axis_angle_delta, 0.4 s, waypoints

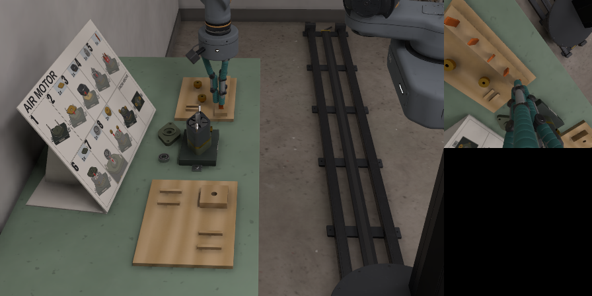R 549 -183 44, 0 0 -100, -100 1 0, 5. Base. Camera 457 1156 874, 5 -80 -60, -100 -5 -2

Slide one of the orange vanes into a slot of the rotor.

position: 0.0 0.3 2.1; gripper: 0.0
